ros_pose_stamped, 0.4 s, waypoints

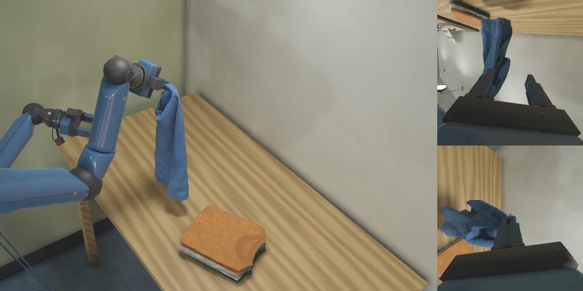R 642 87 1279, 70 43 -57, 51 27 82, 5. L 475 262 1037, 85 -49 -17, 50 87 0, 66. Base. Camera 222 -1012 2016, 38 67 -64, 89 -45 6
right_pose: {position: {x: 0.6424, y: 0.0875, z: 1.2795}, orientation: {x: 0.445, y: 0.767, z: 0.409, w: 0.217}}
right_gripper: {position: 0.0046}
left_pose: {position: {x: 0.4753, y: 0.2618, z: 1.0369}, orientation: {x: 0.196, y: 0.740, z: -0.166, w: 0.622}}
left_gripper: {position: 0.0660}
base: {forward: 0.0000, left: 0.0000, turn_left: 0.000}

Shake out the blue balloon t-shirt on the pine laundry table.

right_pose: {position: {x: 0.6422, y: 0.0873, z: 1.2798}, orientation: {x: 0.445, y: 0.767, z: 0.409, w: 0.217}}
right_gripper: {position: 0.0035}
left_pose: {position: {x: 0.4774, y: 0.2601, z: 1.0387}, orientation: {x: 0.196, y: 0.740, z: -0.166, w: 0.622}}
